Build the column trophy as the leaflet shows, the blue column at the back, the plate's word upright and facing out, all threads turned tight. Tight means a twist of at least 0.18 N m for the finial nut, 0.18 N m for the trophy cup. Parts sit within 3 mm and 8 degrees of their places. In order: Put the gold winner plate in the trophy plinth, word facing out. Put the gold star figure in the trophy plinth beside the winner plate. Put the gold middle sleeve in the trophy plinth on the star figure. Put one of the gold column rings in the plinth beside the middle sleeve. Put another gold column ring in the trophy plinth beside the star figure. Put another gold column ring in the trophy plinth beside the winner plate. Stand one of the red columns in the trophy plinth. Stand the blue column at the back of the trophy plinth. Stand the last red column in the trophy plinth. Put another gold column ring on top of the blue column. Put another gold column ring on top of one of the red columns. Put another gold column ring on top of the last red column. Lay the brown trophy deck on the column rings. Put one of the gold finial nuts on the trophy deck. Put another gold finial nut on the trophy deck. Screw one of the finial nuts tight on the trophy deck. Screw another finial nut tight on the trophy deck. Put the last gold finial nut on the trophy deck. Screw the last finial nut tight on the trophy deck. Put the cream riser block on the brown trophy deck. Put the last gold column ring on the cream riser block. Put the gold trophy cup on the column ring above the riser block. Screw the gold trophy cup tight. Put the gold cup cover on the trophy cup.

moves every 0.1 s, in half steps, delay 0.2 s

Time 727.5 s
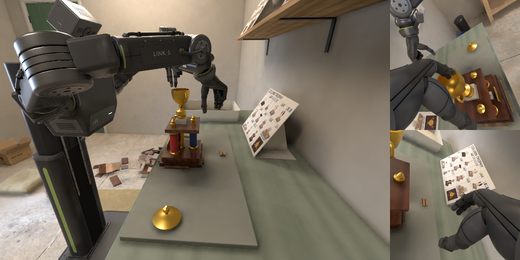C522 R510538397500600501569500572054t513506605i520572606m506572605r492534555l482533550e434503338 L470523448497600509465491593080t513510603i520411604m505410605r492466555l483467550e436491533

L472496526505452503500e460472511
L475496523505458503500
L480498518503470503500
L489498511502482501500
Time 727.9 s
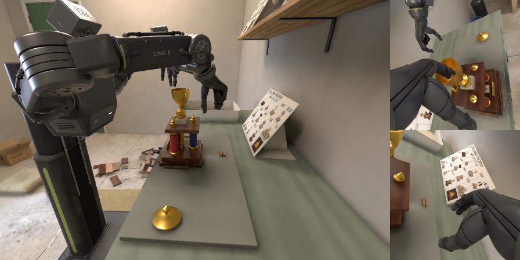C522 R510538397500600501569500572054t513506605i520572606m506572605r492534555l482533550e434503338 L466523453493599510442488581080t513510603i520411604m505410605r492466555l482467550e429486536

L493500506
L496500501
hold
hold
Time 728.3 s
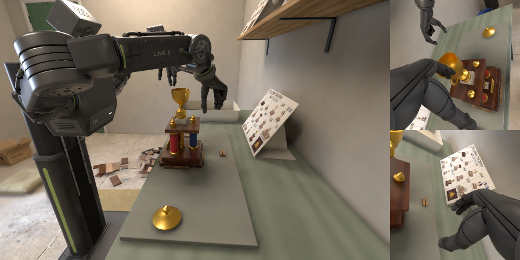C522 R510538397500600500569500572054t513506605i520572606m506572605r492534555l482533550e434503338 L464523454491599511434486574080t513510603i520411604m505410605r492466555l482467550e426485537

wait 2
Lt500499501
Lt511493502i501495498m500498500r500500501
Lt538470499i501486493m500491498r499501511l500501503
Lt550445484i502475484m500474491r497481539l497496521
Lt534428467i502477482m499471487r493439541l490471536
